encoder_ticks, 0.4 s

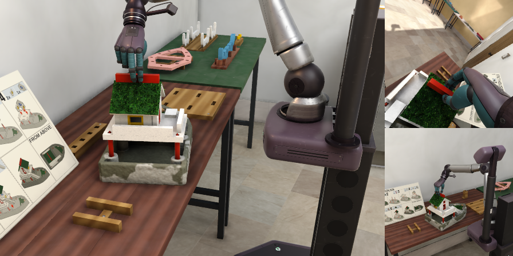R joints 21 33 51 78 14 73 -84, 498 214 277, -1 4 -100, -24 97 4, 10, tips 15 33 125, 24 58 126, 6 58 126, -10 43 56, -22 42 51. Torso joints 645. Camera 50 1208 635, 25 -87 -43, -96 -29 1
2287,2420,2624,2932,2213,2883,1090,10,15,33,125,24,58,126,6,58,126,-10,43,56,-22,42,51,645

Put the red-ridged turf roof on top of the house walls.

2289,2419,2624,2932,2213,2884,1089,32,15,19,124,23,73,125,7,72,125,-10,41,60,-22,41,55,645
